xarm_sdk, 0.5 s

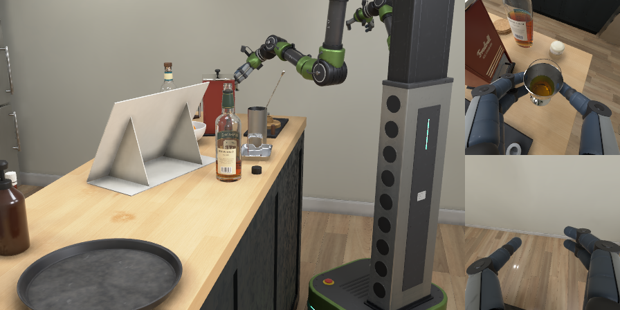R 570 -394 1286, 70 -47 -54, -57 -82 -1, 67, tips 0 -43 145, 12 42 146, -12 42 146. L 585 328 1103, 33 68 -65, 90 -43 0, 44, tips 0 31 145, 12 -31 146, -12 -28 146. Base. Camera -1418 1664 1491, 80 -53 -29, -55 -83 -1
right.set_servo_cartesian([570.0, -394.0, 1286.5, -178.8, -57.4, -35.6])
right.set_gripper_position(452)
right.move_thumb(0.0, -42.5, 145.2)
right.move_index(11.5, 41.6, 146.4)
right.move_middle(-11.5, 41.6, 146.4)
left.set_servo_cartesian([584.8, 328.4, 1103.4, -180.0, -49.1, 64.5])
left.set_gripper_position(294)
left.move_thumb(0.0, 31.0, 144.8)
left.move_index(11.5, -31.5, 145.9)
left.move_middle(-11.5, -27.9, 146.3)
base.move(0.0, 0.0, 0.0)

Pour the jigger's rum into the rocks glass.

right.set_servo_cartesian([570.4, -393.8, 1286.4, -178.9, -57.4, -35.5])
right.set_gripper_position(456)
right.move_thumb(0.0, -42.8, 145.2)
right.move_index(11.5, 42.4, 146.4)
right.move_middle(-11.5, 42.4, 146.4)
left.set_servo_cartesian([599.5, 342.3, 1108.8, -179.7, -24.0, 64.1])
left.set_gripper_position(194)
left.move_thumb(0.0, 21.4, 142.8)
left.move_index(11.5, -22.2, 143.8)
left.move_middle(-11.5, -19.6, 144.4)
base.move(-0.2, 0.1, 0.0)
